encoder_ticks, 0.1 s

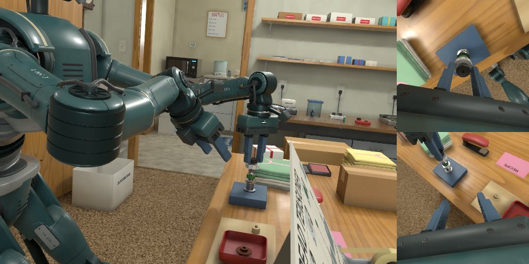R joints 74 45 -78 126 -128 63 45, 458 -49 174, 53 46 -71, 65 -76 -1, 56. L joints 71 16 -58 65 -118 105 161, 574 124 122, 0 0 -100, -86 -51 0, 33. Torso joints 332. Base. Camera 409 -873 380, 1 98 -19, 100 1 9
2896,2561,1159,3486,595,2763,2556,56,2861,2231,1387,2791,702,3247,3878,33,332,0,0,2048

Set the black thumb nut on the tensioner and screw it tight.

2896,2561,1159,3486,595,2763,2556,56,2862,2231,1387,2791,702,3246,3875,13,332,0,0,2048
